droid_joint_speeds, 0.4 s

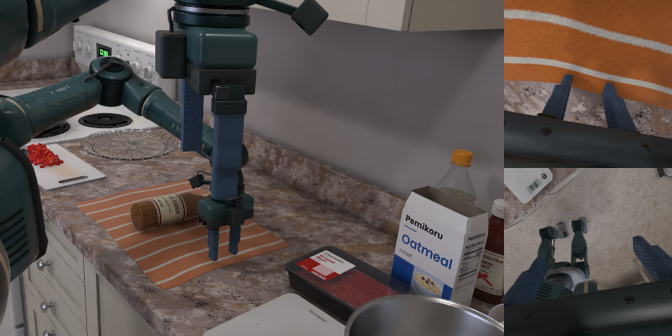R joints -7 138 44 95 -36 108 -143, 322 -264 1330, 0 0 -100, 0 -100 0, 110. L joints 107 40 -124 92 -77 68 -25, 498 227 938, 0 0 -100, 95 33 0, 40. Torso joints 419. Base. Camera 203 -710 1499, 32 88 -35, 94 -32 7

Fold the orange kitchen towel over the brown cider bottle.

[0.00, 0.00, 0.00, 0.00, 0.00, 0.00, 0.00, 0.00, -0.04, -0.01, -0.01, -0.01, -0.03, -0.04, 0.03, 0.64, 0.000, 0.000, 0.000, 0.000]
